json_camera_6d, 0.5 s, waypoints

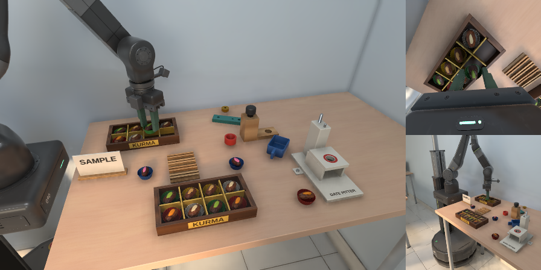R -168 -33 778, 2 82 58, 83 30 -46, 41. Base. Camera 1286, -2 -81 -58
{"arm": {"position": [-0.168, -0.033, 0.778], "rotation": [0.551, -0.491, 0.675, 0.834, 0.301, -0.462], "gripper": 0.041}, "base": [0.000, 0.000, 0.000]}

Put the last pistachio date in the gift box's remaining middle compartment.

{"arm": {"position": [-0.168, -0.031, 0.776], "rotation": [0.551, -0.492, 0.674, 0.834, 0.301, -0.462], "gripper": 0.039}, "base": [0.000, 0.000, 0.000]}
